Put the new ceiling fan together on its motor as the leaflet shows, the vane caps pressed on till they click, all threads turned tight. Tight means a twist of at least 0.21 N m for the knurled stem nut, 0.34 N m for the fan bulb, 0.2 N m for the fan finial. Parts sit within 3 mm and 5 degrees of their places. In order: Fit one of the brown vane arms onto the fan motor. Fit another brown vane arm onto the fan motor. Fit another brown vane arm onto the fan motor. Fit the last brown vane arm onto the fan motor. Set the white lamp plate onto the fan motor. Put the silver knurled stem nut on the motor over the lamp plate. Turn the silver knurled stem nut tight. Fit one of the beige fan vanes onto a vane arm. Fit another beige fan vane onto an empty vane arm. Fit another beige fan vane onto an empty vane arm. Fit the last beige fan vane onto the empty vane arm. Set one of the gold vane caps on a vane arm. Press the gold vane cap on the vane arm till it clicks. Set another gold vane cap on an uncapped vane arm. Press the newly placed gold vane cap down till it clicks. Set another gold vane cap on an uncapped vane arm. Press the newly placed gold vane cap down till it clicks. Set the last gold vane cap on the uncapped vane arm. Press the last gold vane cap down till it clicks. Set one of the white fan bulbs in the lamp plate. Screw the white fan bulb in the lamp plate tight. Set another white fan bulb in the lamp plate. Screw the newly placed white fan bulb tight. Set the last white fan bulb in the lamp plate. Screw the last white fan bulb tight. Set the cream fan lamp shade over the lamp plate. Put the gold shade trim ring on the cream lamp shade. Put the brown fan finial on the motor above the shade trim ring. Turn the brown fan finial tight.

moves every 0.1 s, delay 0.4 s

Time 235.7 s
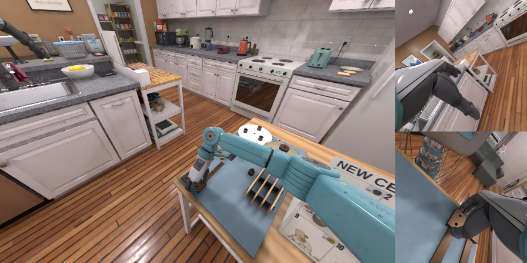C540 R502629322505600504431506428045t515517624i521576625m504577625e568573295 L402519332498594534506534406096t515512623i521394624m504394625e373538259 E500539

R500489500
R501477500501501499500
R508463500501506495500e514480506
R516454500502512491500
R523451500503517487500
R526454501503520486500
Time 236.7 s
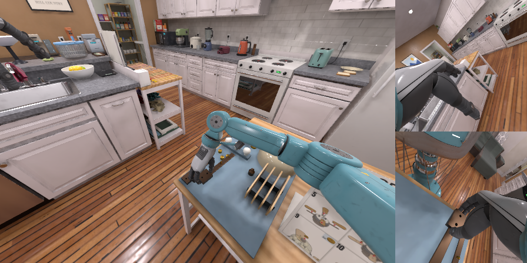C540 R510607322520598506420520443045t515517624i521576625m504577625e578560298 L402519332498594534506534406096t515512623i521394624m504394625e373538259 E500539

R533474510505531489500e520476495
R533478512505532490500e520480493
R534482513505533491500
R534485514505534492500
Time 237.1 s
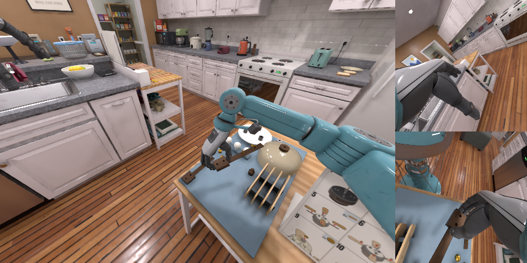C540 R523591324540592499411539478045t515517624i521576625m504577625e586549298 L402519332498594534506534406096t515512623i521394624m504394625e373538259 E500539

R535487515506534493500
R536490516507534494500
R537493516507534495500
R537496517507534496500
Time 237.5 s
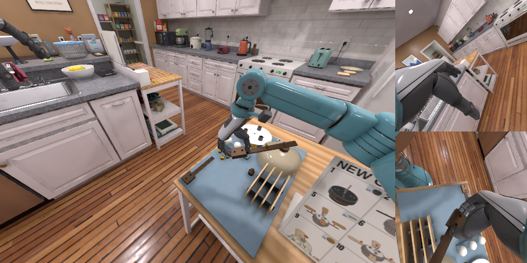C540 R536583328549586486416550518045t515517624i521576625m504577625e592543296 L402519332498594534506534406096t515512623i521394624m504394625e373538259 E500539

R538498518508534497500
R539499517509534497500e516495489
R541501516509533497500
R541502516509532498500
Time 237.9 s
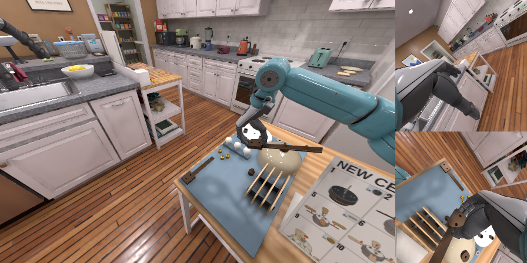C540 R553578335543584468445553565045t515517624i521576625m504577625e601539291 L402519332498594534506534406096t515512623i521394624m504394625e373538259 E500539

R543503515509532499500t500523495i500485497
R544504514509531499500
R545505512509530498500
R546506511510530498500
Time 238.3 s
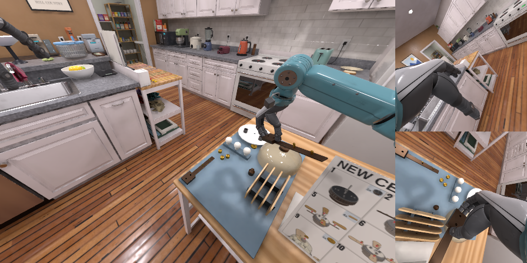C540 R570578342528588461486544589045t515517624i521576625m504577625e608538286 L402518331498594534506534406096t515512623i521394624m504394625e373538259 E500539

R547507510510530499500e511501489
R547507508510529499500
R548507505510529499500
R549509503510528499500
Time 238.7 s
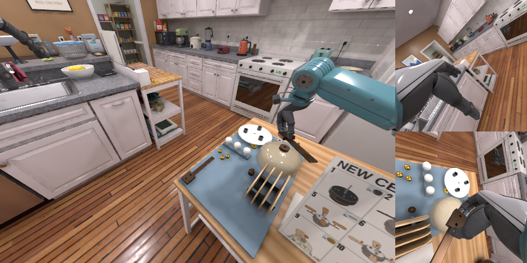C540 R588580348512592464529531590045t514517624i521576625m504577625e613540281 L402518331498594534506534406096t515512623i521394624m504394625e373538259 E500539

R551510500510527499500
R550511498510527498500
R548510498510526498500
R545509498509523498500e506502492
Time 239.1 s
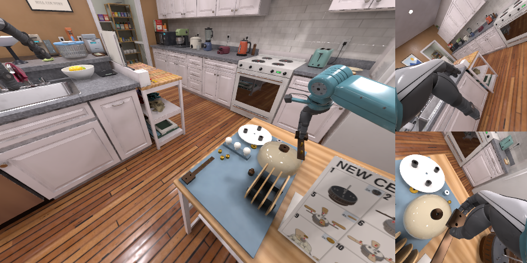C540 R608584352499597476566519573045t514517624i521576625m504577625e618542277 L402519332498594534506534406096t515512623i521394624m504394625e373538259 E500539

R534507498507518499500
R523505498505512499500
R511502499503506499500t503523495
R503500500501502500500
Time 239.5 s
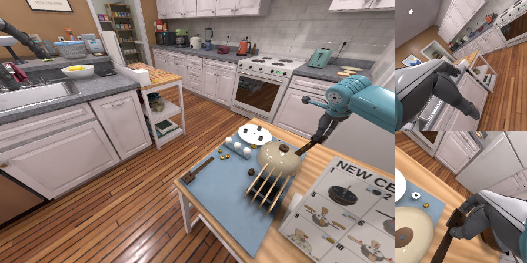C540 R629589353495599491589508544045t514517624i521576625m504577625e621544273 L402519332498594534506534406096t515512623i521394624m504394625e373538259 E500539

hold
hold
B500500499
B497497490
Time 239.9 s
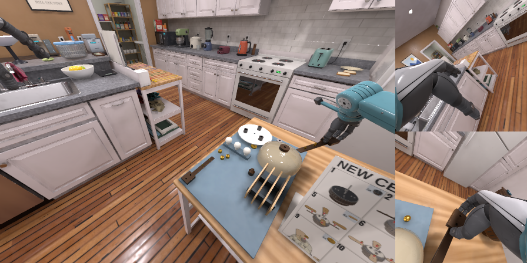C540 R638590352495600499595505530045t514517624i521576625m504577625e622544272 L402518331498594534506534406096t515512623i521394624m504394625e373538259 E500539

B493492473
B488486456
B485483444
B484482440
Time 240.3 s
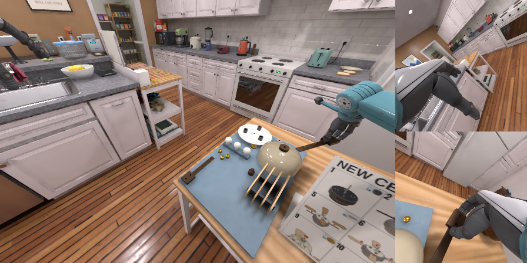C540 R638590352495600498595505530045t515517624i521576625m504577625e622544272 L402519331498594534506534406096t515512623i521394624m504394625e373538259 E500539

B484483442
B487485451
B491489466
B496495484
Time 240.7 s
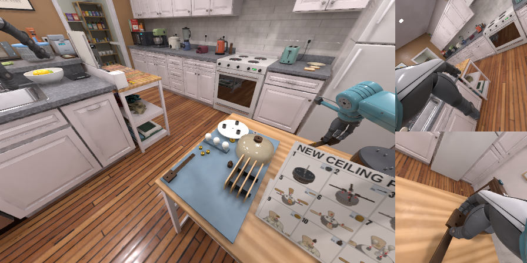C540 R638591352495600499595505530045t515517624i521576625m504577625e622544272 L402518332498594534506534406096t515512623i521394624m504394625e372538259 E500539

hold
hold
hold
hold
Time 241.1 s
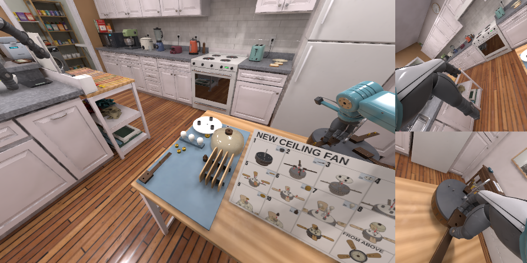C540 R637591352494600499595506530045t515517624i521576625m504577625e621544272 L402518331498594534506534406096t515512623i521394624m504394625e372538259 E500539

hold
hold
R509501503
R519503506
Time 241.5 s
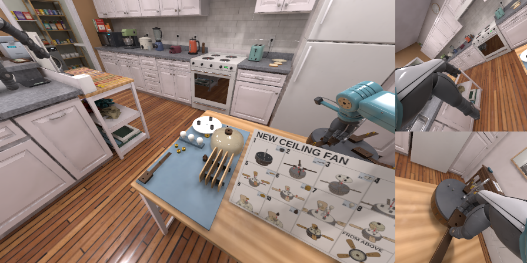C540 R638590352495600499595505530045t515517624i521576625m504577625e622544272 L402518331498594534506534406096t515512623i521394624m504394625e373538259 E500539

R529505510
R533507512
R524511509
R512514504
